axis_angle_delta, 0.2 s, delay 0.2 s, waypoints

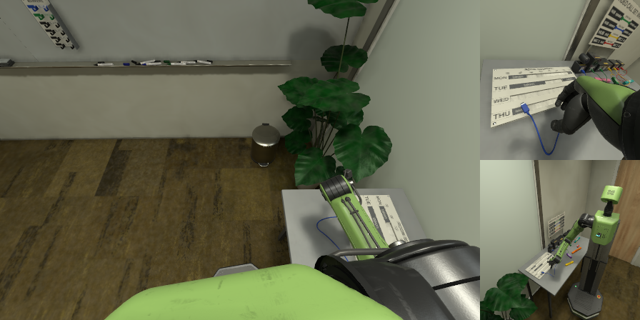R 269 -416 128, 17 -13 -98, -79 -61 -5, 30, tips 15 24 124, 24 69 125, 6 69 125, -10 40 66. Base. Head -9 57. Camera 112 -10 846, 54 -8 -84, -15 -99 0

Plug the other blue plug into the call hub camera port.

position: 0.3 -0.1 -0.2; rotation: -0.16 0.99 0.00 0.3; gripper: 3.0; thumb: 0.0 0.0 0.0; index: 0.0 0.0 0.0; middle: 0.0 0.0 0.0; ring: 0.0 0.1 0.0
base: 8.7 -0.9 -12.3
head: 0.1 0.0
